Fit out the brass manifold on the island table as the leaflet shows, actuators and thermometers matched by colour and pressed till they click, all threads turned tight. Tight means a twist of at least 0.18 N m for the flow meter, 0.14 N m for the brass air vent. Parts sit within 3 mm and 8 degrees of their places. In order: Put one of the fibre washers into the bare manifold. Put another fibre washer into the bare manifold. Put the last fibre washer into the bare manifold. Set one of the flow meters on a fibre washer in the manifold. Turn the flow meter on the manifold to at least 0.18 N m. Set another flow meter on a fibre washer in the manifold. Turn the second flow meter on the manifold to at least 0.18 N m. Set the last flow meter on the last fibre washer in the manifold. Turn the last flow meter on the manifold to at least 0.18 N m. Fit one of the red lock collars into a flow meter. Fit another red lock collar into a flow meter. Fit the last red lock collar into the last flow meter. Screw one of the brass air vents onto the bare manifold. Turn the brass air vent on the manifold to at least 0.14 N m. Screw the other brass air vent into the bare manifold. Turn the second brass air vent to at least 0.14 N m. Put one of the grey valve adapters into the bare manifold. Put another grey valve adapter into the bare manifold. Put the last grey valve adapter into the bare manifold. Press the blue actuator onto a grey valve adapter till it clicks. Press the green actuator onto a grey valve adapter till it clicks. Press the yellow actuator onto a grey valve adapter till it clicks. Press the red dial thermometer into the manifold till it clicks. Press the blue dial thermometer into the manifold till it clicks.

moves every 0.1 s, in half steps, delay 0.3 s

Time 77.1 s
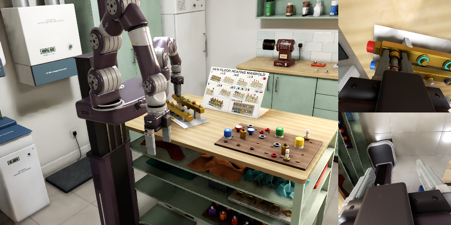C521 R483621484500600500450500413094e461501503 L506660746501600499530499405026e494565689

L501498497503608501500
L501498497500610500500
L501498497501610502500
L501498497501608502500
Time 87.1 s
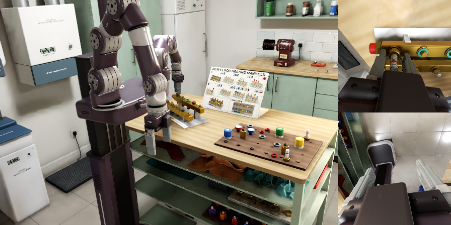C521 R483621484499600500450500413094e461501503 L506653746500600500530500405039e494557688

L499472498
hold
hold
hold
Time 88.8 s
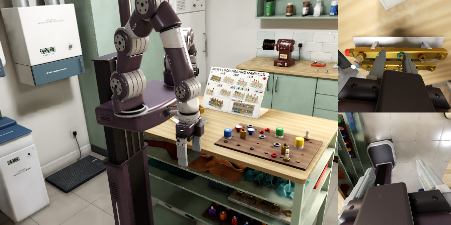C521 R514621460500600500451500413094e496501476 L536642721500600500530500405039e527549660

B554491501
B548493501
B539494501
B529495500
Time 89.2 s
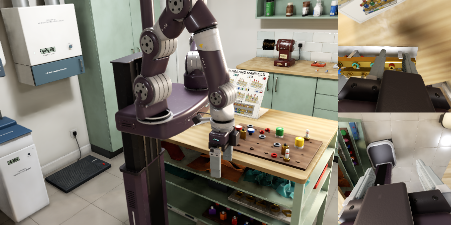C521 R536621442499600501451500413094e517501460 L557642704500600500531500405039e548549644

B518497500
B508499500
hold
hold
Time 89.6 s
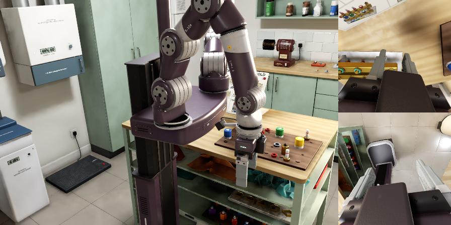C521 R549621433499600501451500413094e527501452 L570642694500600500531500405039e558549636

hold
hold
hold
L516500481500498500500
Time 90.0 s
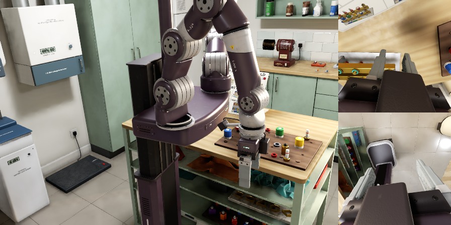C521 R549621433500600500451500413094e528501451 L569642694500600500531500405039e558549635

L533506466500494500500
L552510447500486500500
L568512432500482500503
L577514424500478500500
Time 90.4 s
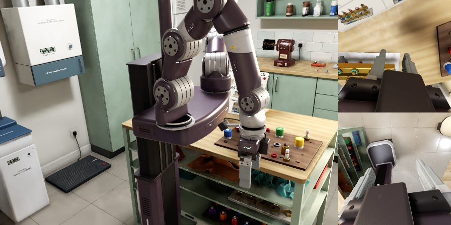C521 R549621432499600500451500413094e528501451 L572642692500600500532500405039e560547634

L578514421500476500500
L578514421499474498500
L576514422499472498500
L577514424499470498500
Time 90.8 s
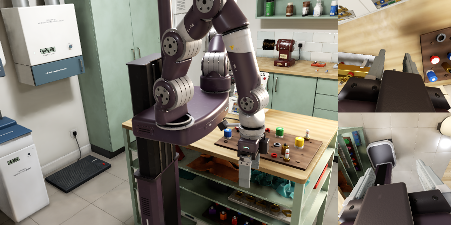C521 R549621432499600500451500413094e528501451 L589646675499600501548501412042e570541627

L577514424499468498500
L576516422499468498500
L576516422499468498500
L578514421499466498500
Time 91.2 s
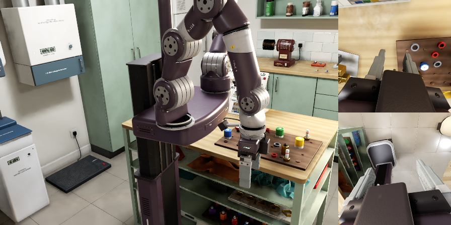C521 R549621433499600500451500413094e528501451 L606650659499600501566501425042e582539620

L576514422499466498500
L577516424498468497500
L579516423498468497500
L577514424499468498500
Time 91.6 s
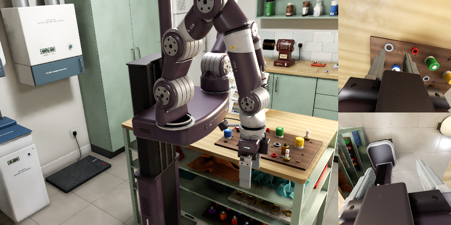C521 R549621432499600500451500413094e528501451 L620653644499600501581501441042e593541611

L576514422499468498500
L576514422499470498500
L577514424499470498500
L577514424499472498500
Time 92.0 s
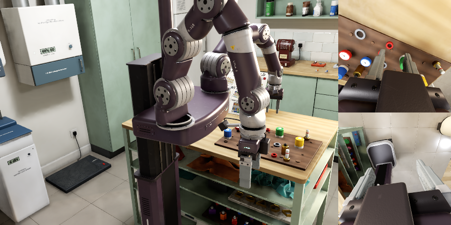C521 R549621432499600500451500413094e527501452 L637656628499600501593501462042e604545601

L575516423498474497500
L576518425500476496500
L571522428501480497500
L554526443499486498500
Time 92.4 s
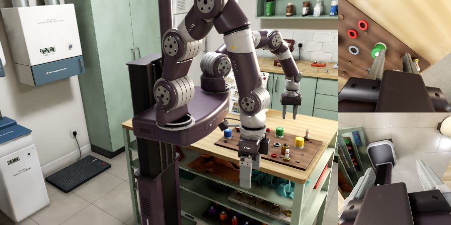C521 R549621432499600500451500413094e528501452 L654660611499600501599501483042e613552590

L534526464499492498500
L516514483499496498500
L504502495
hold
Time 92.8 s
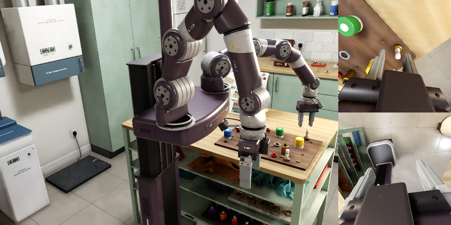C521 R549621432499600500451500413094e527501452 L668667597499600501600501497042e618563582

hold
hold
hold
L498498501
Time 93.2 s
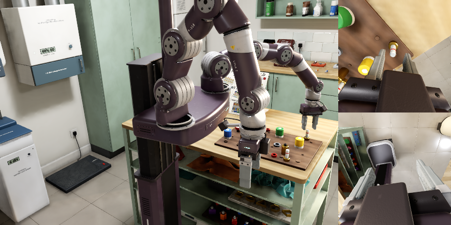C521 R549621432499600500451500413094e527501452 L669667597500600500600500498042e619564582

L498498504
hold
hold
hold
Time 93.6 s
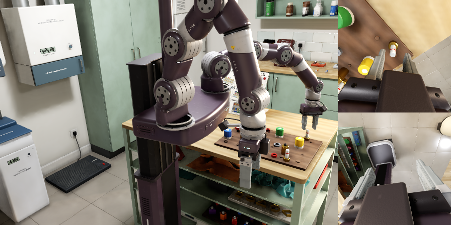C521 R549621432499600500451500413094e527501452 L669667597500600500600500498042e619564582

L495512496
L492528495
L492540495
L496544498
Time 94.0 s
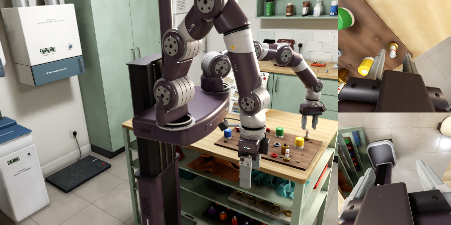C521 R549621432499600500451500413094e527501452 L669668597500600500600500498042e619565582

L497542499
L497534499
L497524499
L497514499
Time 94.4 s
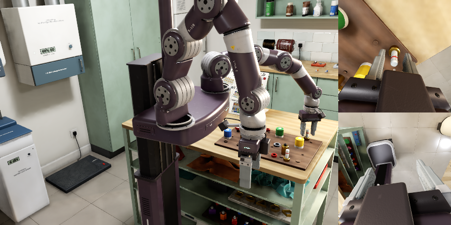C521 R549621432499600500451500413094e527501452 L668678596499600500600501498042e619574582

hold
hold
hold
L497498499500500500460
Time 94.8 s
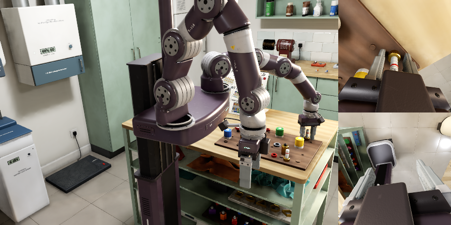C521 R549621432499600500451500413094e527501452 L668682596499600500600501498042e618578582

L497498499500500500460
L497498499499500498466
hold
L497496499
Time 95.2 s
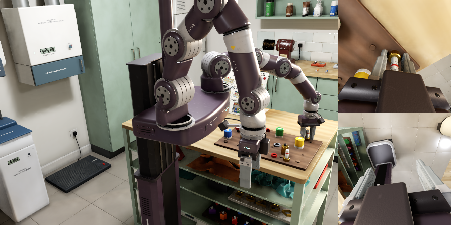C521 R549621432499600500451500413094e527501452 L668682596500600500600500498026e618578582

hold
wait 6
L496480498
L496460498
L497438499
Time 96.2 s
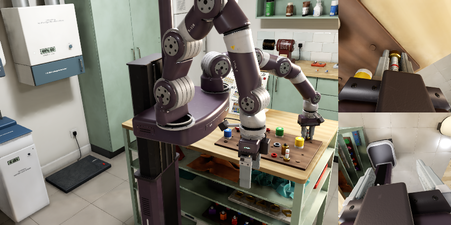C521 R549621432499600500451500413094e527501452 L668682596500600500600500498026e618577582

L497426499
L497432499501500502500
L497450499
L497474499
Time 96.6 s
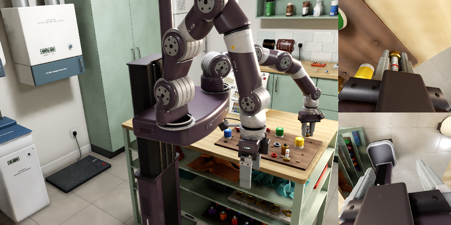C521 R549621432499600500451500413094e527501452 L668671596501600500600499498026e618566582

hold
hold
hold
hold
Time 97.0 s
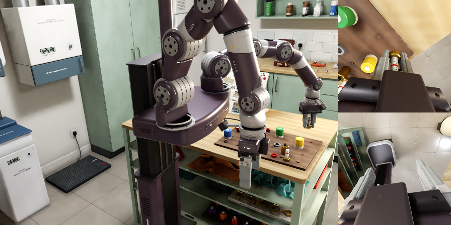C521 R549621432499600500451500413094e527501452 L668664596500600500600500498026e618560582

B498500500
B490502500
B479504500
B469505500
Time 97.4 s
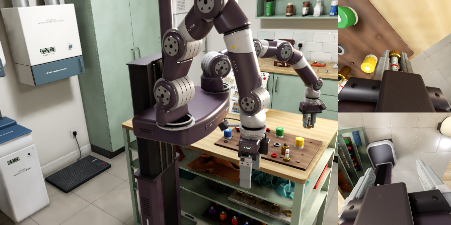C521 R549621433499600501451500413094e527501452 L667665597500600500600500498026e618560582

B459507500
L492494503 B451508500
B444509500
B439510501
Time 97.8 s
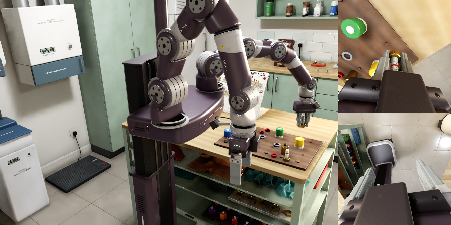C521 R539621440499600501451500413094e517500460 L658665604500600500600500498026e608560590

B436511501
B434511500
B434511500
B436511500
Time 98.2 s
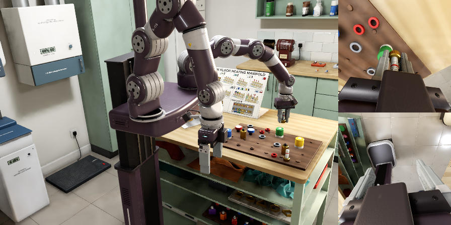C521 R519621457499600501451500413094e497501476 L637664621500600500600500498026e587560607

B440511500
B446509500
B454507501
B463506501
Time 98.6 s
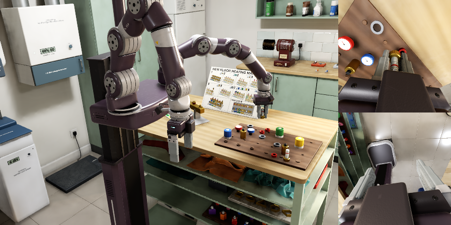C521 R497621475500600500451500413094e475501494 L615664639500600500600500498026e566560624

B473505500
B483503500
hold
hold
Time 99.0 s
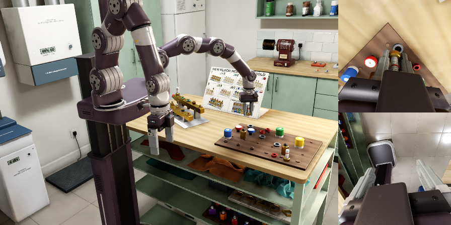C521 R483621485500600500451500413094e462501504 L601664650500600500600500498026e552560635

hold
hold
hold
hold
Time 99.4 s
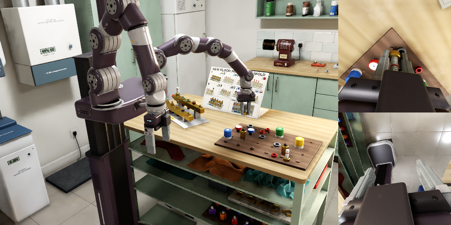C521 R483621486499600501451500413094e461501505 L601665650500600500600500498026e551560636

hold
hold
hold
L494478501500498500500
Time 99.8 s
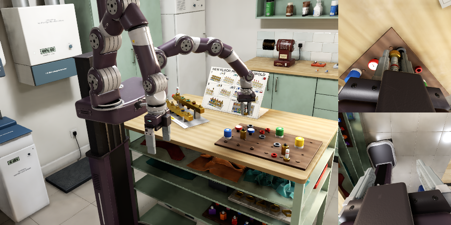C521 R482621486499600500451500413094e461501505 L600664651500600500600500498026e551560636

L486458508500492500500
L468454524500480500500
L453462541500470500500
L447472547500466500500
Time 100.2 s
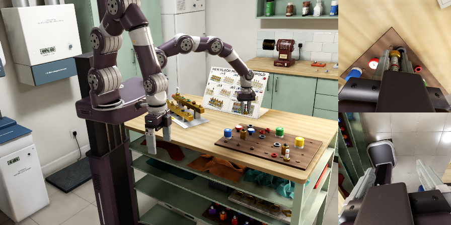C521 R483621486499600500451500413094e461501505 L600661651500600500600500501026e550556636

L447482547500464500500
L449490543499464503500
L451494542499464503500
L453494541500464500500
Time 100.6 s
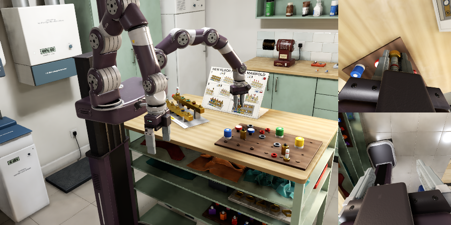C521 R483621486499600500451500413094e461501505 L589655661501600500597499525026e545547642

L454494540502464499500
L455496537500464500500
L457496536500464500500
L458494535500464500500
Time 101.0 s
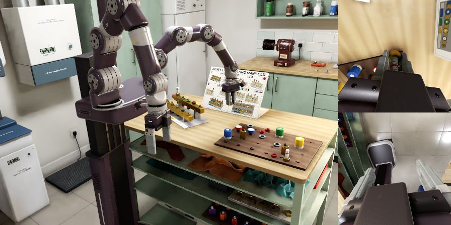C521 R483621486499600500451500413094e461501505 L580654670500600500587500550026e540543648

L457496534501464502500
L460496534501464502500
L460494534500464500500
L460494534500464500500
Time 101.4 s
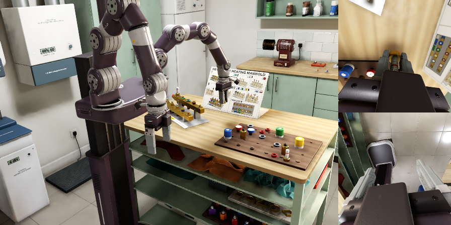C521 R483621486499600500451500413094e461501505 L571654677500600500570500572026e535541653

L459496533500466500500
L459496533500466500500
L461496531500464500500
L462496533501464502500
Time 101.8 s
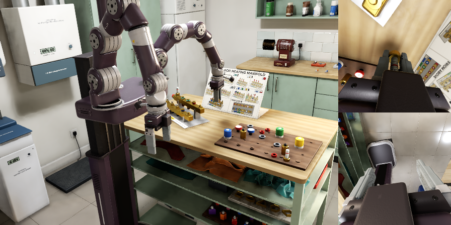C521 R483621486499600500451500413094e461501505 L562653686500600500545500589026e531540659

L462494533503464501500
L462494533502464499500
L459496533500464500500
L460496534500464500500
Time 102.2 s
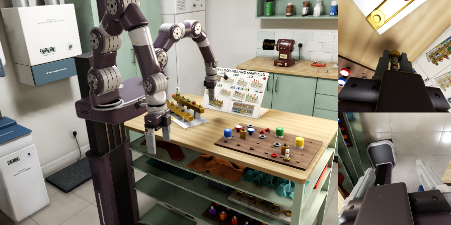C521 R483621486499600500451500413094e461501505 L555653692500600500523500597026e526539663

L460496534500466500500
L460496534500466500500
L460496534501464502500
L460496534501464502500
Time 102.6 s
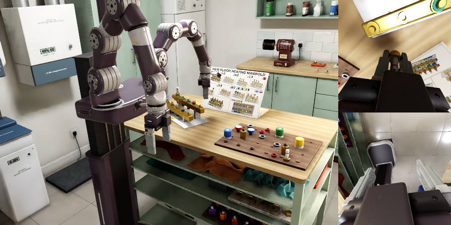C521 R483621486499600500451500413094e461501505 L547652700500600500496500600026e521539668

L457496534500464500500
L456494535502464499500
L455494537502464499500
L454496540500466500500
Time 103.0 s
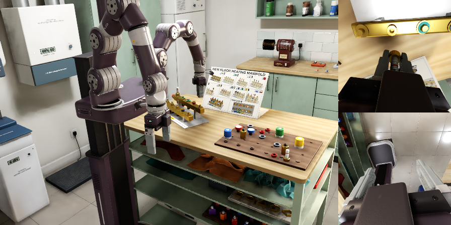C521 R483621486499600500451500413094e461501505 L538652708500600499469501595026e515539672

L454496540501466502500
L451496542501464502500
L449498546502464499500
L444502546500464500500
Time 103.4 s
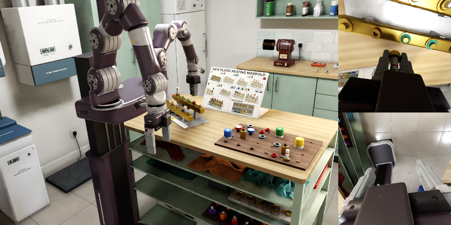C521 R482621486499600500451500413094e461501505 L528651717500600500442500581026e509540677

L444504546501466502500
L455514537501476502500
L471520525503486501500
L487514510
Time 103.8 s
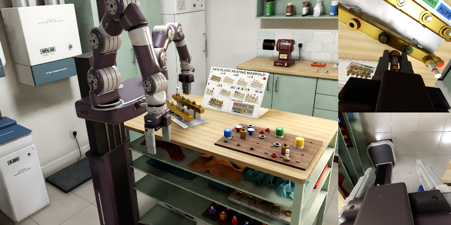C521 R482621486499600500451500413094e461501505 L518652727500600499425500566026e501544682

L497504499
L500498496500500500500
hold
hold
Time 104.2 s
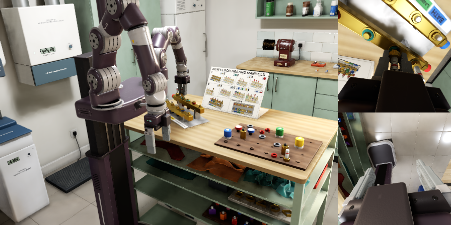C521 R482621486499600500451500413094e461501505 L514656730500600500420500561026e499548684

hold
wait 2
L502500499
hold
L499498498
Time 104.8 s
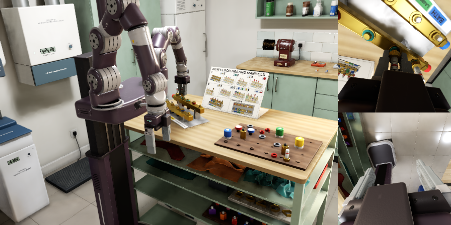C521 R482621486499600500451500413094e461501505 L514655730500600500420500561026e499548684

hold
hold
L499500498
L499502498
L497504499
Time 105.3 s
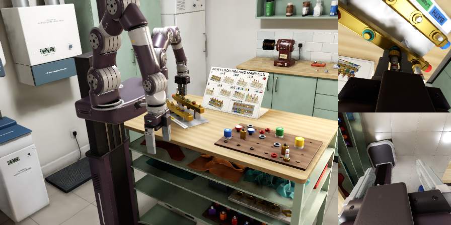C521 R482621486499600500451500413094e461501505 L514656730500600500420500561026e499548684

L497504499
L499504498
L499502498
L499502498
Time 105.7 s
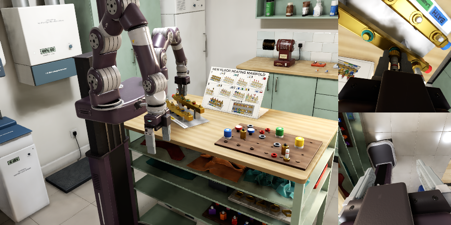C521 R482621486499600500451500413094e461501505 L514657730500600500420500561026e499549685

L499504498
L499504498
L499504498
L499502498
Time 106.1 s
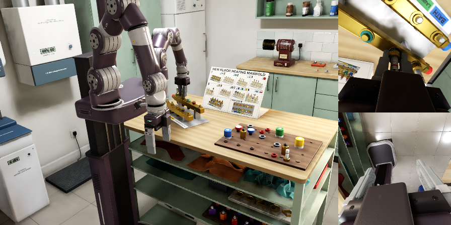C521 R482621486499600500451500413094e461501505 L514658730500600500420500561026e499550685

hold
L499502498
hold
hold
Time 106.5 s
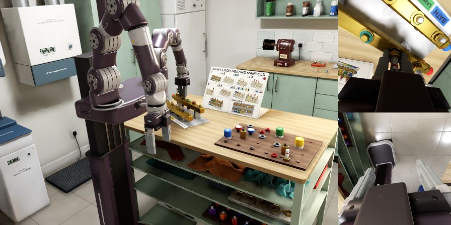C521 R482621486499600500451500413094e461501505 L514659730500600500420500561026e500551685

L499502498500546500500
L499502498500590500500
L499502498500606500500
L499502498501608502500
L499502498501610502500
L497502499500610500500
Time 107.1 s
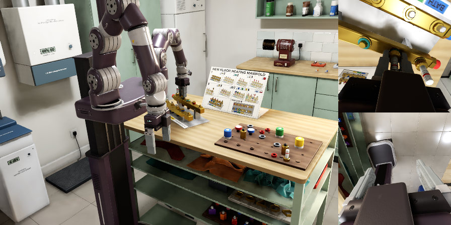C521 R482621486499600500451500413094e461501505 L514659730500600500461500592026e500551685

L497502499500608500500
L498502501501608502500
L498502501501610502500
L498502501501610502500
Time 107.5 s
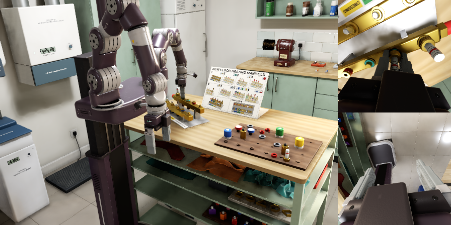C521 R482621486499600500451500413094e461501505 L514659730500600500541500591026e499551685

L498502501501608502500
L498502501501608502500
L499502503501610502500
L499502503501610502500
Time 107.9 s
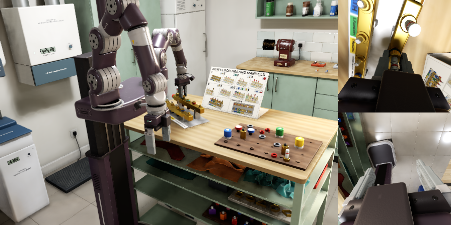C521 R482621486499600500451500413094e461501505 L514659730500600500590500543026e499550685

L501502502501608502500
L501502502501608502500
L501502502501610502500
L501502502501610502500
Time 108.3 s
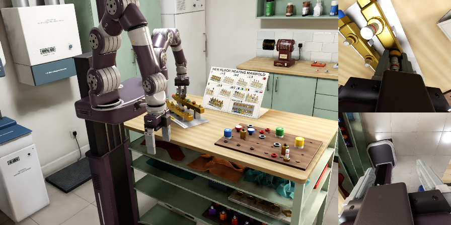C521 R482621486500600500451500413094e461501505 L514659730500600500589499455026e499551685

L501502502501610502500
L501502502503608501500
L503502501503608501500
L503502501501610502500
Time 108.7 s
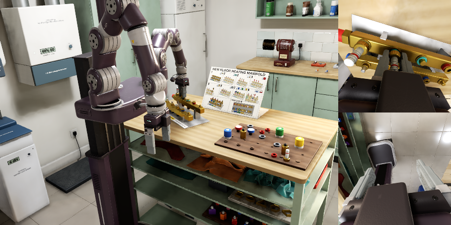C521 R482621486500600500451500413094e461501505 L514659730500600499538499407026e499551685

L502502499501610502500
L502502499502608499500
L502502499500608500500
L502502499500610500500
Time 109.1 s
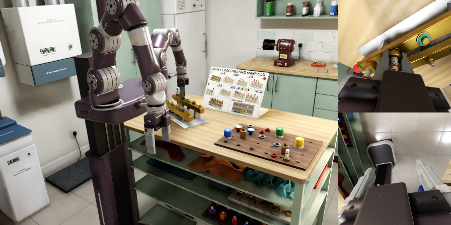C521 R482621486500600500451500413094e461501505 L514659730500600500450500414026e500551685

L502502499500610500500
L502502499501602502500
L501502497500564500500
L501502497500524500500
